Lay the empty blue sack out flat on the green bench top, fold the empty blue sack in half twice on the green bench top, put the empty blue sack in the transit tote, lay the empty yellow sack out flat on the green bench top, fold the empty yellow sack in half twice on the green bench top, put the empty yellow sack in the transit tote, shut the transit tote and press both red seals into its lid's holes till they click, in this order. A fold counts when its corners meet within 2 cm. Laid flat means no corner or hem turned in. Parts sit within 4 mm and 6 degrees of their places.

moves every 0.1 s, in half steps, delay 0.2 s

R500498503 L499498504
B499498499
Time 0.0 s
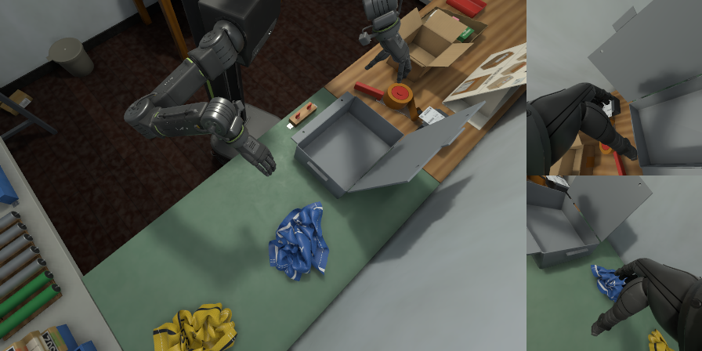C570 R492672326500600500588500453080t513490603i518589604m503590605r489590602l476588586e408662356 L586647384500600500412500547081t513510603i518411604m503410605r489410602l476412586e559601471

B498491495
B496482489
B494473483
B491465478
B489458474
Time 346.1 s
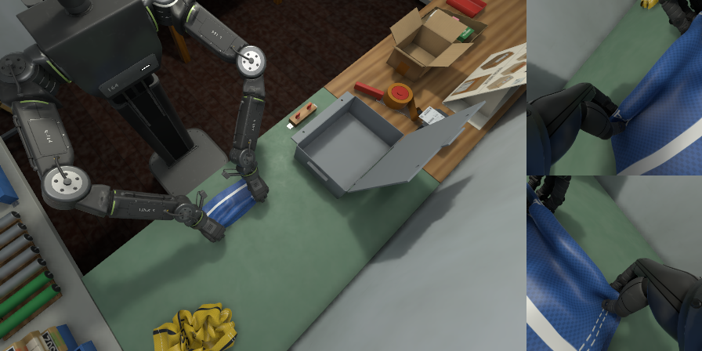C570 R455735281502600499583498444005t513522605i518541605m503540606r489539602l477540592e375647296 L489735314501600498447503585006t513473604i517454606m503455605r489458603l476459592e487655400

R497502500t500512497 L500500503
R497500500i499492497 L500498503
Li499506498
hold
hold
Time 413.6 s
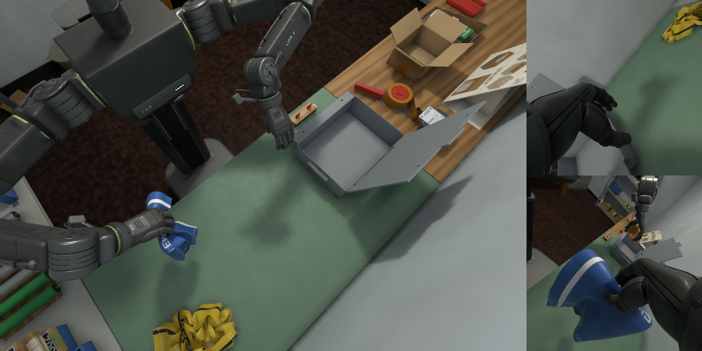C570 R432654274500600500575500567004t515534603i518551605m504549605r489549601l477547591e345617275 L505668341500600500451500587050t513492605i517430605m504429605r489429602l476427591e527614429

hold
hold
hold
hold
hold
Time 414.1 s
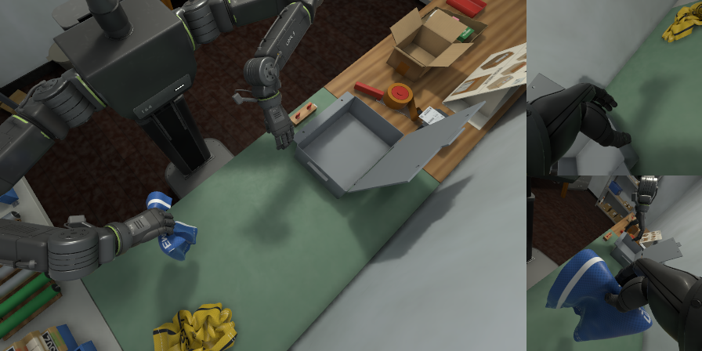C570 R432654274500600500575500567004t515534603i518551605m504549605r489549601l477547591e345617275 L505668341500600500451500587050t513492605i517430605m504429605r489429602l476427591e527614429

hold
hold
R500542511497500497500 L513508490500512500500
R502584518494500494500 L528518477500524500500
R505622527493500493500 L540526467499534501500
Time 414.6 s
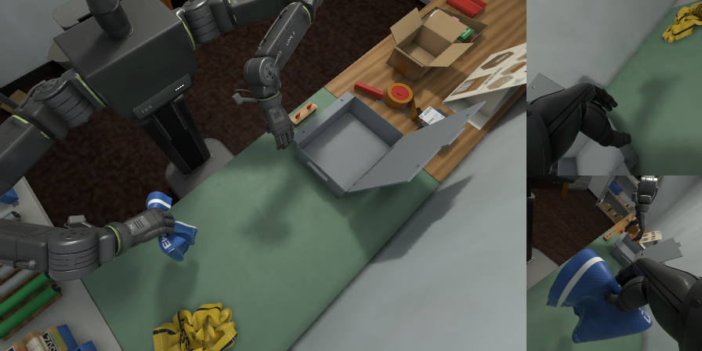C570 R432654274500600500575500567004t515534603i518551605m504549605r489549601l477547591e345617275 L505668341500600500451500587050t513492605i517430605m504429605r489429602l476427591e527614429

R512632531491500492500 L545528462497536500500
R523630539e517528491 L543528461497536500500
R536624549 L539528463497536500500
R552614558 L538526464499536499500
R563606567 L533528465499534499500
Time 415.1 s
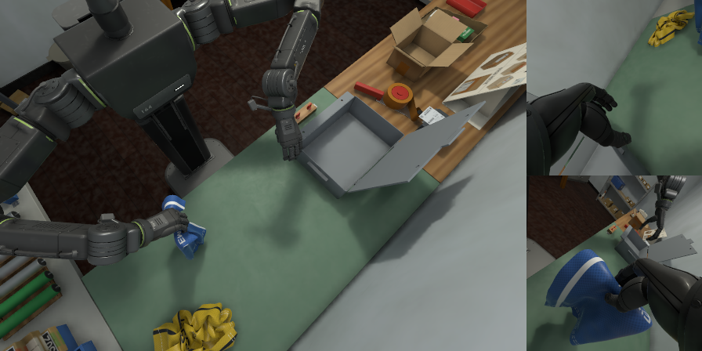C570 R435678279504600495575500566004t515534603i518551605m504549605r489549601l477547591e345624275 L512673334500600500472500596050t513492605i517430605m504429605r489429602l476427591e527617429

R573596574 L533528465499534499500
R579590579 L531530468499532501500e505506466
R582586582497500500500 L528528471499530501500e505506466
R585584582496500501500 L525528474497528500500
R586582583494500503500e639518500 L522528477499526499500
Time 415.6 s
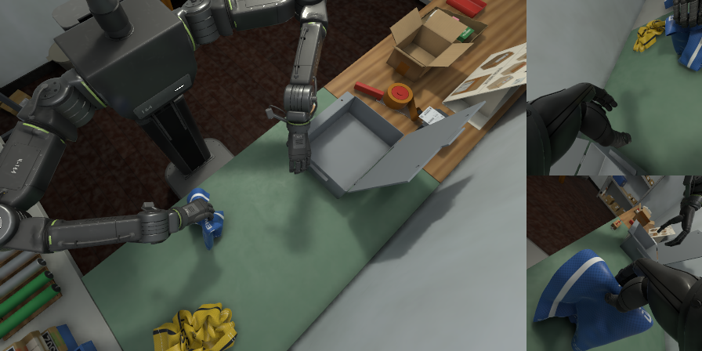C570 R448698291504600495575501566004t515534603i518551605m504549605r489549601l477547591e360628270 L519679327500600500495500600050t513492605i517430605m504429605r489429602l476427591e528618423

R586580583493500504500 L521526478499524499500
R585580585493500504500 L517526480500524500500
R586578583492500506500 L517524480500524500500
R585576582494500506500 L515526481499524499500
R582574579496500504500e624548553 L515526481499522499500
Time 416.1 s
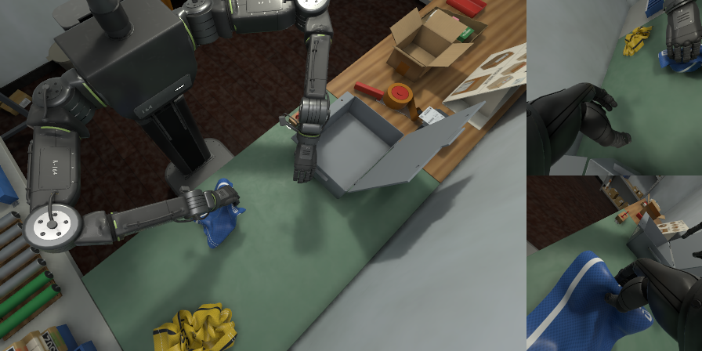C570 R466715307500600491574506566004t515534603i518551605m504549605r489549601l477547591e386633270 L523685322499600500513500599050t513492605i517430605m504429605r489429602l476427591e529621417

R575566572e601550553 L515526481499518499500
R565560565500500497500e582550551 L515526481500516500500
R560554558503500491500 L517526480500514500500
R555548553 L514526480500514500500
R539534537504502493500e529550533 L510516484
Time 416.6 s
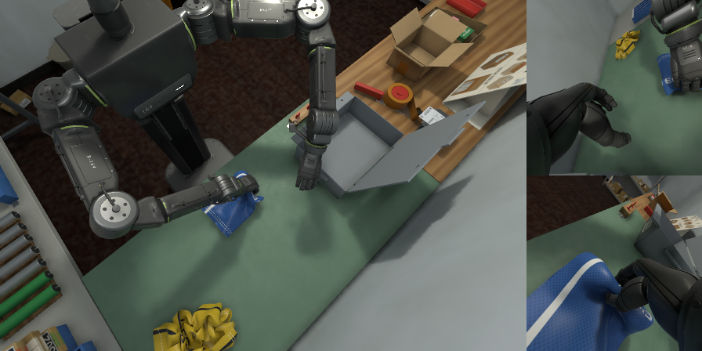C570 R480728319497599489574510567004t515534603i518551605m504549605r489549601l477547591e409642279 L527689318500600500526500597050t513492605i517430605m504429605r489429602l476427591e529626412

R522518524
L499502499499502499500
hold
hold
hold
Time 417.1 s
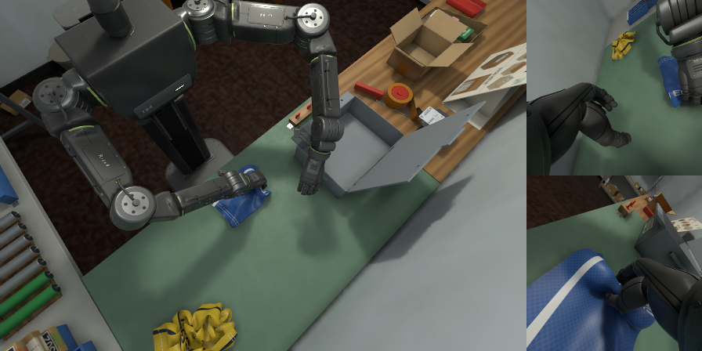C570 R487735326500600491575506566004t515533603i518551605m504549605r489549601l477547591e415650284 L529693315499600500532500595050t513492605i517430605m504429605r489429602l476427591e529629408

R500500503t499502500i500498500m500501500r500502501l499502501
R501500504501500499500t498489502i500508501m499511501r500511502l498513503
R503502506t498475502i500520501m500521501r500521501l499522502
R503502506503500497500t499471501i500523500m500524500r500524500l501522500
R503500506t499474499l501515498
R503498506t500481498l502509497
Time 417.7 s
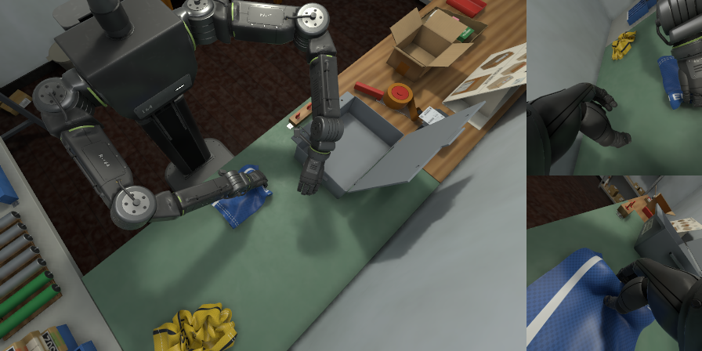C570 R488735327501600492575505566021t513525605i518559606m503559606r489559603l475559594e415651285 L529693316500600500532500595050t513492605i517430605m504429605r489429602l476427591e529629408

R503498506500500497500t500487498l501506498
R503498506t500499500
R504498507t500505501
R504498507501500499500t500507501
R504498507
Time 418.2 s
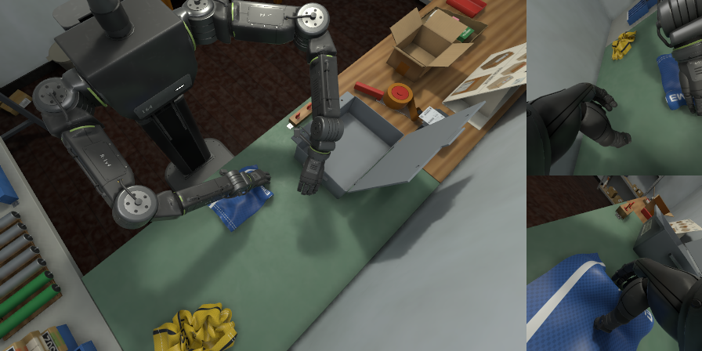C570 R489735328502600493575503566067t513496603i518575605m504576605r489575602l477575592e416652285 L529693316500600500532501595050t513492605i517430605m504429605r489429602l476427591e529629408

R504500507
R504500507501500499500 L497498500
R503500508
R503498508
R503498508501500499500t500501500
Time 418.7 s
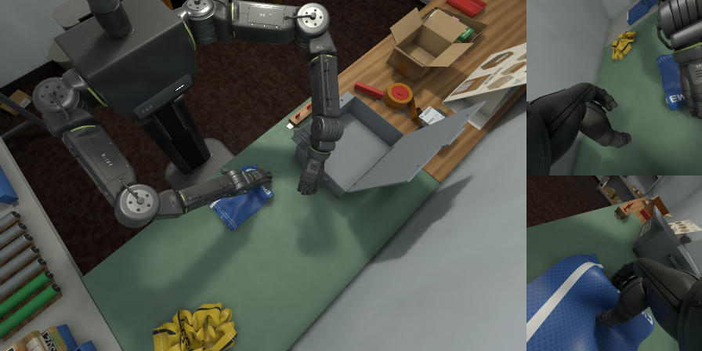C570 R491735329503600493575503566060t513502604i518575605m504576605r489575602l477576591e417652286 L529693316500600500532501595050t513492605i517430605m504429605r489429602l476427591e529629408

R504498507
R504500507
R504500507500500497500t500501500
R503498508
R503496508t500502500
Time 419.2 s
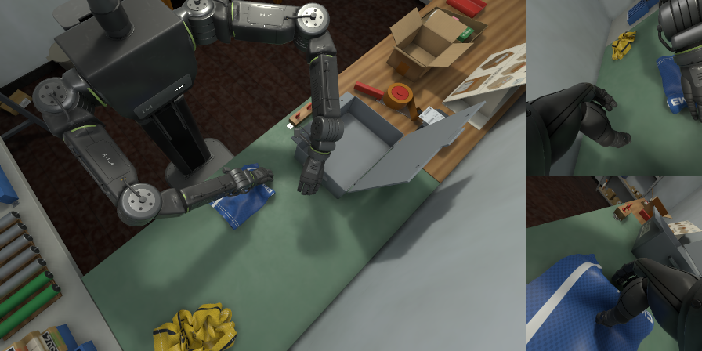C570 R492735330503600494575502566060t513502604i518575605m504576605r489575602l477576591e418653287 L529693316500600500532501595050t513492605i517430605m504429605r489429602l476427591e529629408

R503486508501500499500
R501450504 L496500501
R494412500501502499500 L493502504500498500500
R480402489503512500500t500499500e480436464 L486506512500490500500
R464414479504526501500t500499500e461444457 L479512519500480500500
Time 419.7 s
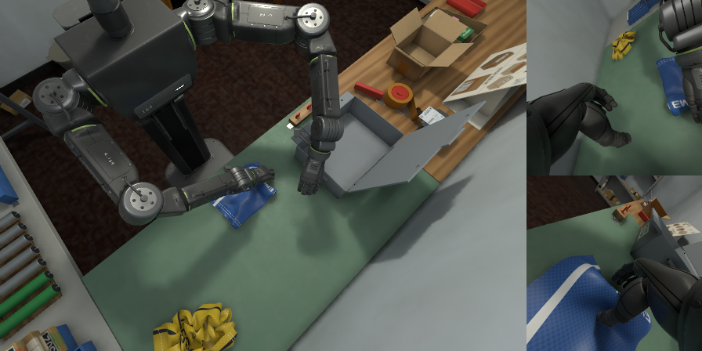C570 R493734332504600494575501566059t513503604i518575605m504576605r489575602l477576591e418652287 L529693316500600500532501595050t513492605i517430605m504429605r489429602l476427591e529629408

R446438467504538501500e440470453 L471518527501472499500e505478521
R436456460506546503500 L468524533501468499500e500474523
R427466455506550503500 L465524536500466500500e500478523
R427470452506550503500 L461526537500466500500e500484525
R427472452506550503500 L460526539499466501500e499492521
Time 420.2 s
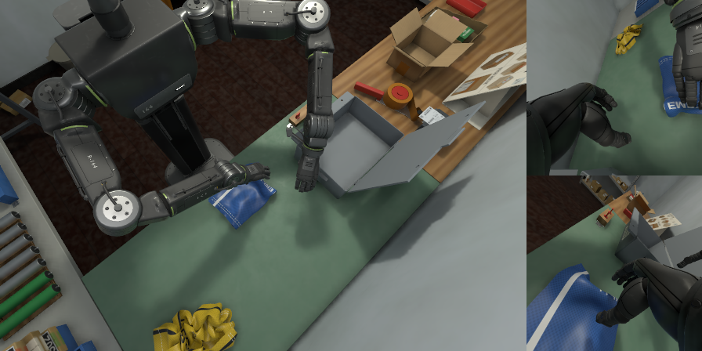C570 R487718327503600496585500553060t513503604i518575605m504576605r489576602l477576591e409643279 L526696319500600500519500598050t513492605i517430605m504429605r489429602l476427591e529627412

R426476453506550503500 L458528540500466500500e501508528
R427480455503550503500 L455526540500466500500e501520528
R428484456503550503500 L454524542500466500500
R431490462501550501500 L454524542499468501500
R433494463501550501500 L456522543499470501500
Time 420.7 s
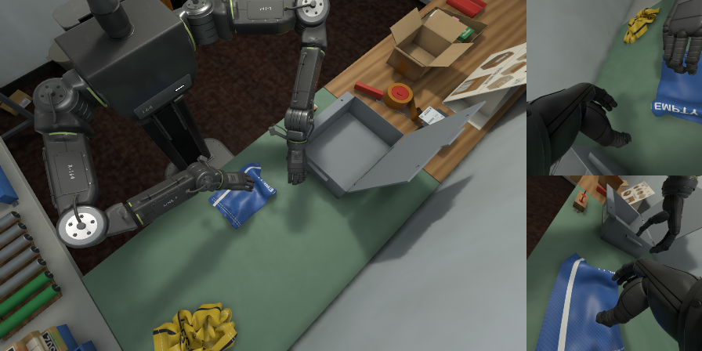C570 R473712318501600499598499520060t513503604i518575605m504576605r489576602l477576591e390646272 L519702327500600500496500600050t513492605i517430605m504429605r489429602l476427591e529626417

R436498466500550500500 L453522543500472500500
R436502466500550500500 L451522545500474500500
R436504466500550500500 L449522548500474500500
R436504466500550500500 L449522548500474500500
R434506467499548501500e449508504 L446522548500472500500
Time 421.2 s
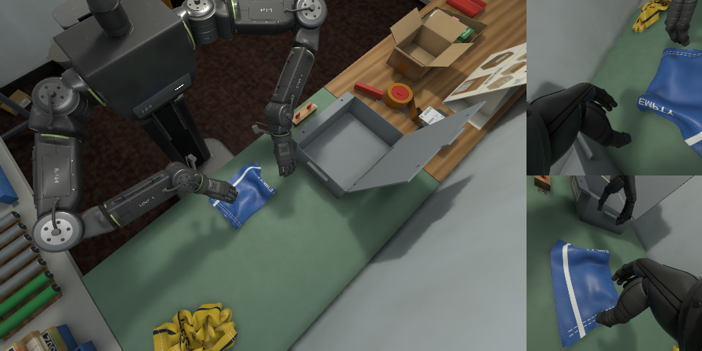C570 R459711311500600500599500486060t513503604i518575605m504576605r489576602l477576591e375650272 L510706336500600500475500597050t513492605i517430605m504429605r489429602l476427591e529633424

R436506469499548501500 L447522549500472500500e496528504
R436506469499550501500 L447522549500472500500
R439504469500548500500 L450520546500476500500
R456504477500536500500 L462514533500482500500
hold
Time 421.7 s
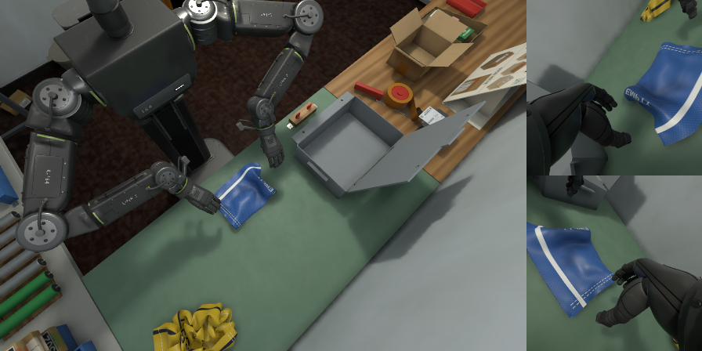C570 R447712304500600500589500454060t513503604i518575605m504576605r489576602l477576591e364653273 L500711345500600500458500591050t513492605i517430605m504429605r489429602l476427591e528639427

hold
R497500500 L497502503
hold
hold
hold
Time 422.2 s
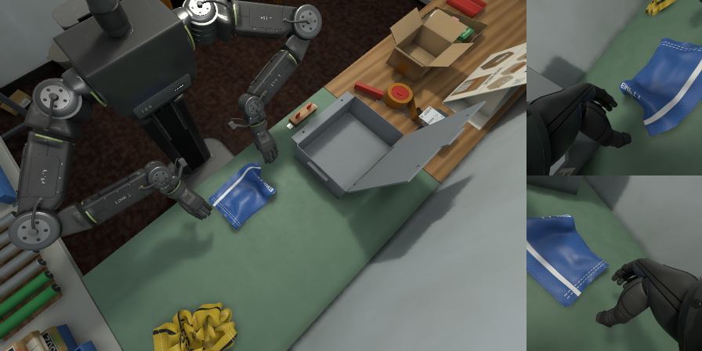C570 R441713301500600500580500440060t513503604i518575605m504576605r489576602l477576591e360653274 L495713349500600499451501587050t513492605i517430605m504429605r489429602l476427591e527642426

hold
hold
R499500499
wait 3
R509498514500486500500t500503500i500497500m500497500r500498500l500499500 L506498491501514499500t500502500i500498500m500498500r500498500l501500501
R520498528500470500500t500505500i500498500m500499500 L512498481500526497500
R532498539500458500500t501513500i500494500m500497500 L518498473501536496500
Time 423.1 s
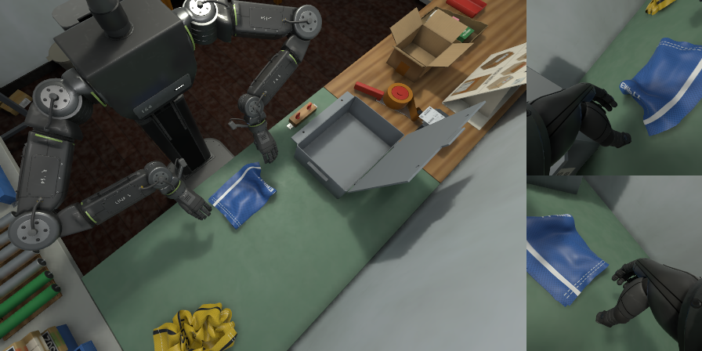C570 R441713301500600500580500441060t513503604i518575605m504576605r489576602l477576591e360653274 L495713349500600500451500587050t513492605i517430605m504429605r489429602l476427591e527642426

R535500542500454500500t500504500i500498500m500499500 L521498470500540497500l500499500
R536500543500452500500t500498500i499500500l499504499 L519498469500542497500
R536498543500452500500i500502500l499504499e538488492 L519498469499542496500e508474486
R535498542500452500500l499503499 L518498470500542494500
R535500542500452500500l499500500 L518500470500542494500
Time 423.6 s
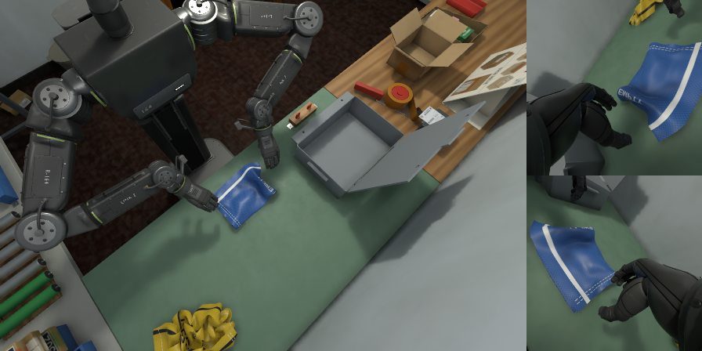C570 R447713307500600500593500462049t513510604i518571605m504573605r489574602l478573592e364653273 L499713344502600500471500596054t513494605i517428605m504427605r489428602l477426592e528639426

R535500542501452499500l500499500 L515500473501542496500
R538502542501452499500 L512502473501542496500
R539502543501452499500 L509502473500542494500
R540504542500454500500 L507504473499544496500
R545506546500456500500e571484502 L502506472499544496500e504478459
